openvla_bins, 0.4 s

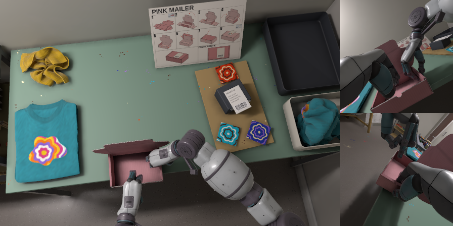R -36 213 1281, -1 30 95, -99 12 -5, 4, tips 22 52 152, 29 76 153, 6 77 153. L -122 261 1187, 9 -29 95, 4 96 29, 0, tips 30 -55 100, 26 -60 154, 8 -54 93. Base. Camera 2106, 0 -30 -95

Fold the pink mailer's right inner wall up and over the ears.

128 128 128 128 128 128 1 128 128 128 128 128 128 128 128 128 128 128 128 128 128 128 0 128 128 128 128 128 128 128 128 128 142 125 128
